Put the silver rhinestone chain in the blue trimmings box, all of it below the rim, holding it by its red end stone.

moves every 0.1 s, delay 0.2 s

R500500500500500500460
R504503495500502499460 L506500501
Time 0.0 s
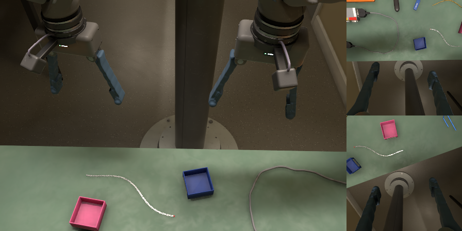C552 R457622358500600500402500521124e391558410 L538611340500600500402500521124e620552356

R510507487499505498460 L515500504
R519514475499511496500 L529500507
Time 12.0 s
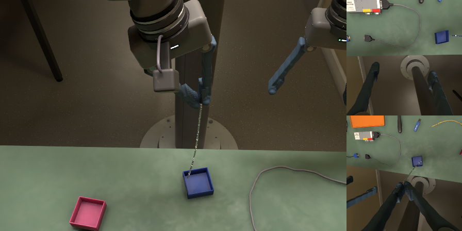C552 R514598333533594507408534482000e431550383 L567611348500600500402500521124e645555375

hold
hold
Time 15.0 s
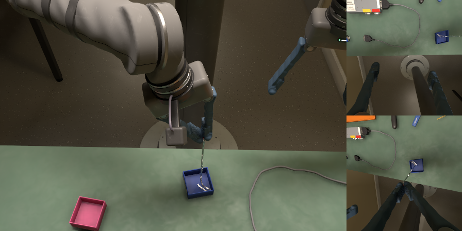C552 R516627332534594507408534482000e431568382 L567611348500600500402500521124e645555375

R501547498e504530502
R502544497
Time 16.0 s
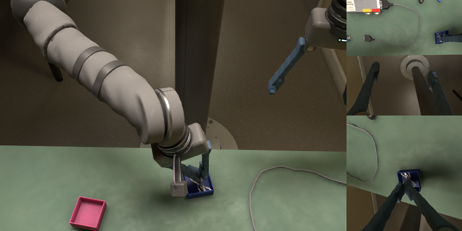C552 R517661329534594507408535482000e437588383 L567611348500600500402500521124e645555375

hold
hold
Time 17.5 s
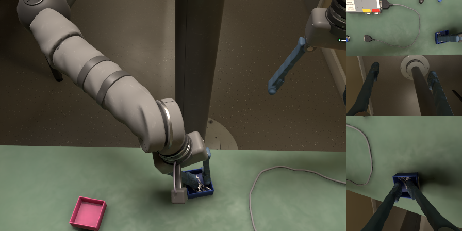C552 R517665329534594507408534482013e438589384 L567611348500600500402500521124e645555375

R487448497500500500537e484473499
R483444497
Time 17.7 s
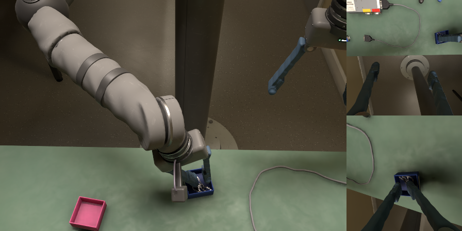C552 R517660329534594507408534482013e436586383 L567611348500600500402500521124e645555375

R483446497
R486455497
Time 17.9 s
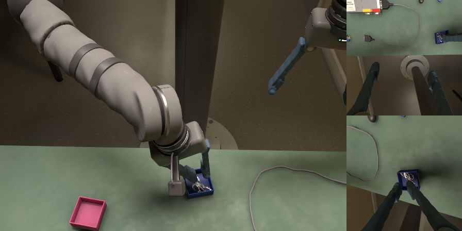C552 R515652329534594506408534482013e433581383 L567611348500600500402500521124e645555375

R489466498
R493480499
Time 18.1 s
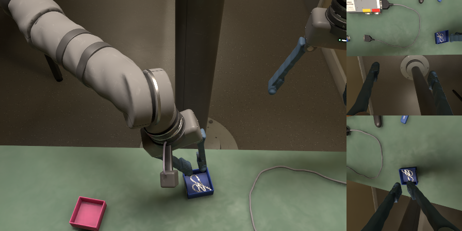C552 R512643328534594506408534482034e431577383 L567611348500600500402500521124e645555375

R496490500
R499496500
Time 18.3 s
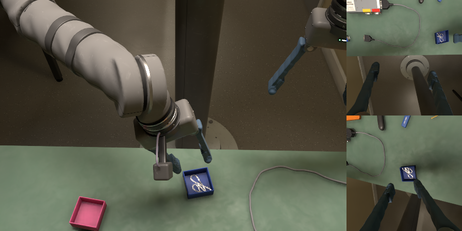C552 R510638328534594506408534482050e430574383 L567611348500600500402500521124e645555375

hold
hold
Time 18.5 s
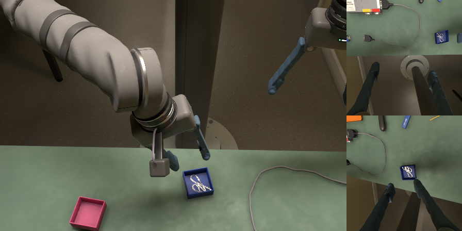C552 R510636328534594507408534482050e429573383 L567611348500600500402500521124e645555375

hold
hold
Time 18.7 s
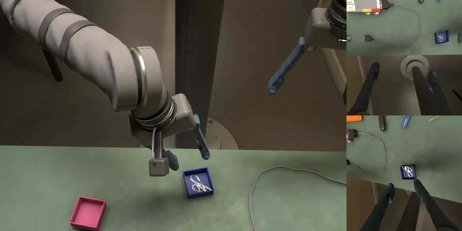C552 R510636328534594507408534482050e430573383 L567611348500600500402500521124e645555375

hold
hold
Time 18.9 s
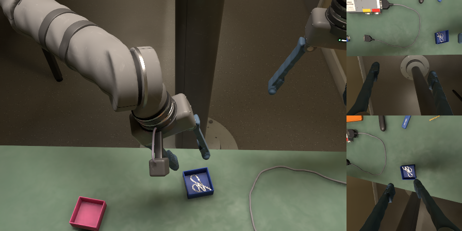C552 R510636328534594507408534482050e430573383 L567611348500600500402500521124e645555375

hold
hold
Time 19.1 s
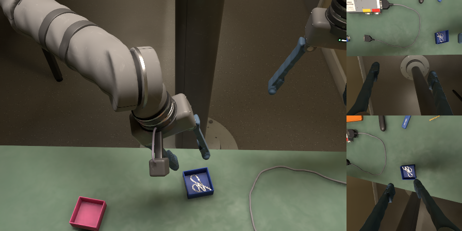C552 R510636328534594507408534482050e430573383 L567611348500600500402500521124e645555375

hold
hold
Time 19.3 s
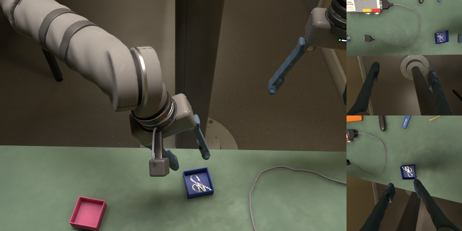C552 R510636328534594507408534482050e430573383 L567611348500600500402500521124e645555375

done
